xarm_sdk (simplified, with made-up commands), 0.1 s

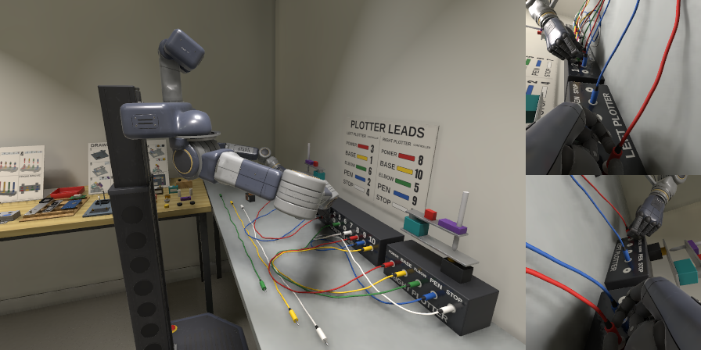R 555 -77 45, 54 16 -82, -3 98 18, 1, tips 19 35 106, 18 58 108, 7 45 63, -10 43 55, -22 42 51. L 556 248 46, 60 -5 -80, 4 100 -4, 1, tips 18 -35 107, 18 -57 108, 6 -45 63, -10 -43 56, -22 -42 51. Base. Camera 42 -918 486, 28 92 -27, 95 -30 -1
right.set_servo_cartesian([554.6, -76.7, 45.3, 168.0, 32.5, 175.2])
right.set_gripper_position(11)
right.move_thumb(19.1, 35.2, 106.2)
right.move_index(18.4, 57.6, 107.6)
right.move_middle(6.5, 45.4, 62.5)
right.move_ring(-10.3, 43.2, 55.5)
right.move_little(-22.3, 41.9, 50.9)
left.set_servo_cartesian([556.4, 247.6, 45.6, -177.4, 36.6, 179.2])
left.set_gripper_position(13)
left.move_thumb(18.2, -34.5, 106.6)
left.move_index(18.4, -56.9, 107.9)
left.move_middle(6.4, -45.1, 63.0)
left.move_ring(-10.5, -42.9, 55.6)
left.move_little(-22.1, -42.0, 51.0)
base.move(0.0, 0.0, 0.0)

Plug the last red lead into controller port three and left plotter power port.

right.set_servo_cartesian([553.1, -76.4, 44.9, 168.1, 32.5, 175.1])
right.set_gripper_position(18)
right.move_thumb(19.0, 33.7, 106.2)
right.move_index(18.3, 59.1, 107.6)
right.move_middle(6.6, 45.3, 62.6)
right.move_ring(-10.5, 43.4, 55.2)
right.move_little(-21.4, 41.6, 50.8)
left.set_servo_cartesian([554.9, 247.9, 44.4, -177.5, 36.0, 179.5])
left.set_gripper_position(19)
left.move_thumb(18.1, -33.0, 106.6)
left.move_index(18.5, -58.4, 107.9)
left.move_middle(6.4, -44.4, 63.0)
left.move_ring(-10.7, -43.1, 55.2)
left.move_little(-21.7, -42.0, 51.1)
base.move(0.2, 0.0, 0.0)
